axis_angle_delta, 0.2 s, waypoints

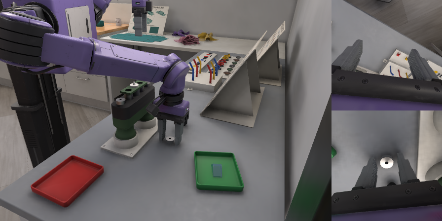R 506 -308 867, 0 0 -100, -95 32 0, 42. L 345 98 1114, 0 0 -100, 0 100 0, 94. Base. Camera 546 -909 1269, -8 89 -46, 99 10 2

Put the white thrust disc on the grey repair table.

right position: 0.0 0.0 4.4; rotation: 0.09 0.20 0.97 0.4
left position: 0.0 0.0 0.0
base: 0.0 0.0 0.0
